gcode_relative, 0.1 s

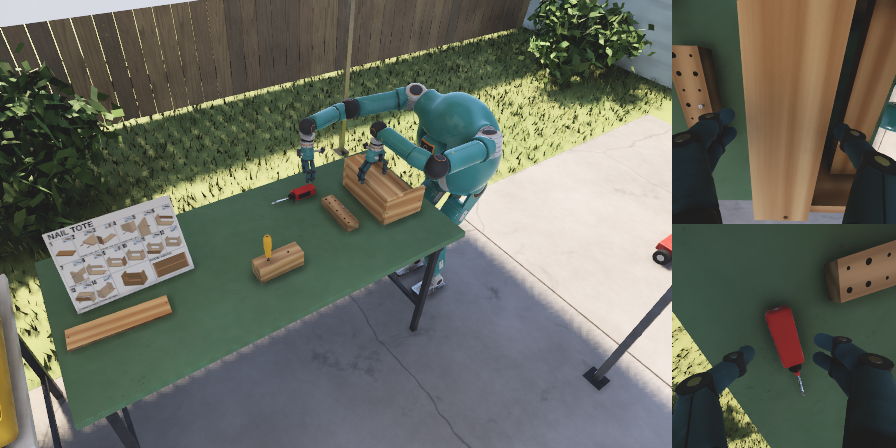R 672 -230 108, 6 11 -99, 23 96 12, 65, tips 0 -41 146, 12 41 147, -12 40 147. L 452 -30 152, 0 0 -100, -100 3 0, 108, tips 0 64 146, 12 -61 147, -12 -62 147. Base. Camera 1529 1197 1359, -43 -59 -68, -83 55 5

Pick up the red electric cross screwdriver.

T1 G91 G1 X10.6 Y1.9 Z-3.9 A-2.1 B-1.8 C2.9 S65.0
T2 G91 G1 X0.0 Y0.0 Z0.0 A0.0 B0.0 C0.0 S109.0
